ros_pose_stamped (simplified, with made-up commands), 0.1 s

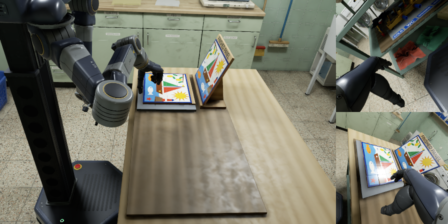R 358 -38 970, 1 1 -100, 66 75 1, 83, tips 15 -2 124, 24 96 125, 6 96 125, -10 40 66, -21 39 59. L 104 289 506, 0 0 -100, -100 0 0, 96, tips 15 12 123, 21 -106 124, 4 -106 125, -13 -107 122, -28 -104 102. Base. Camera 363 -1002 1541, 7 81 -59, 100 -5 5
right_pose: {position: {x: 0.3583, y: -0.0378, z: 0.9705}, orientation: {x: 0.356, y: 0.935, z: 0.006, w: 0.004}}
right_gripper: {position: 0.0830}
right_thumb: {thumb_x: 0.0149, thumb_y: -0.0023, thumb_z: 0.1243}
right_index: {index_x: 0.0239, index_y: 0.0955, index_z: 0.1254}
right_middle: {middle_x: 0.0063, middle_y: 0.0959, middle_z: 0.1254}
right_ring: {ring_x: -0.0100, ring_y: 0.0403, ring_z: 0.0658}
right_little: {little_x: -0.0211, little_y: 0.0394, little_z: 0.0591}
left_pose: {position: {x: 0.1044, y: 0.2893, z: 0.5060}, orientation: {x: 0.707, y: -0.707, z: 0.000, w: 0.001}}
left_gripper: {position: 0.0960}
left_thumb: {thumb_x: 0.0151, thumb_y: 0.0120, thumb_z: 0.1231}
left_index: {index_x: 0.0211, index_y: -0.1057, index_z: 0.1242}
left_middle: {middle_x: 0.0040, middle_y: -0.1062, middle_z: 0.1253}
left_ring: {ring_x: -0.0125, ring_y: -0.1069, ring_z: 0.1215}
left_little: {little_x: -0.0281, little_y: -0.1044, little_z: 0.1022}
base: {forward: 0.0000, left: 0.0000, turn_left: 0.000}

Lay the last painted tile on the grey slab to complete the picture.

right_pose: {position: {x: 0.3582, y: -0.0443, z: 0.9781}, orientation: {x: 0.385, y: 0.923, z: -0.002, w: 0.004}}
right_thumb: {thumb_x: 0.0151, thumb_y: -0.0020, thumb_z: 0.1242}
right_index: {index_x: 0.0239, index_y: 0.0957, index_z: 0.1253}
right_middle: {middle_x: 0.0063, middle_y: 0.0961, middle_z: 0.1254}
right_ring: {ring_x: -0.0101, ring_y: 0.0406, ring_z: 0.0658}
right_little: {little_x: -0.0215, little_y: 0.0394, little_z: 0.0585}
left_pose: {position: {x: 0.1045, y: 0.2896, z: 0.5057}, orientation: {x: 0.707, y: -0.707, z: -0.001, w: 0.001}}
base: {forward: -0.0001, left: 0.0002, turn_left: 0.000}
